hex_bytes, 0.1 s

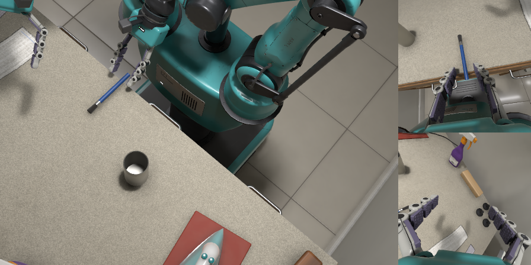R -299 985 505, -19 64 -74, -94 -34 -5, 116. L -68 1201 603, -40 79 -47, -77 0 64, 45. Camera 2080, 9 93 35, 100 -10 0

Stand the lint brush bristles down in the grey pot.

8008008008008008000007E97FC8168008008009C1
